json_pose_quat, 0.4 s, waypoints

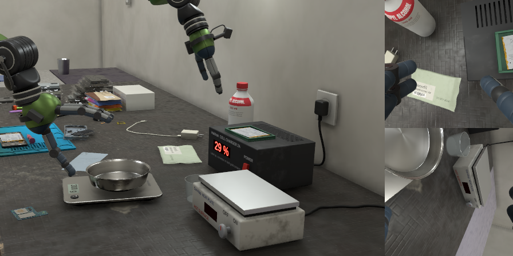R 615 -126 146, 78 28 -56, 53 18 83, 126, tips 0 -75 146, 12 74 147, -12 74 147. L 758 269 237, 14 44 -89, 59 -76 -28, 71, tips 0 45 146, 12 -44 147, -12 -44 147. Camera 1222 -1068 461, -35 90 -24, 93 37 2
{"right": {"position": [0.615, -0.126, 0.146], "rotation": [0.267, 0.514, 0.719, 0.385], "gripper": 0.126, "thumb": [0.000, -0.075, 0.146], "index": [0.012, 0.074, 0.147], "middle": [-0.012, 0.074, 0.147]}, "left": {"position": [0.758, 0.269, 0.237], "rotation": [0.193, -0.928, -0.289, -0.136], "gripper": 0.071, "thumb": [0.000, 0.045, 0.146], "index": [0.012, -0.044, 0.147], "middle": [-0.012, -0.044, 0.147]}}

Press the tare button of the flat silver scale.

{"right": {"position": [0.608, -0.118, 0.122], "rotation": [0.286, 0.495, 0.710, 0.411]}, "left": {"position": [0.769, 0.248, 0.243], "rotation": [0.110, -0.888, -0.423, -0.144], "index": [0.012, -0.043, 0.147]}}
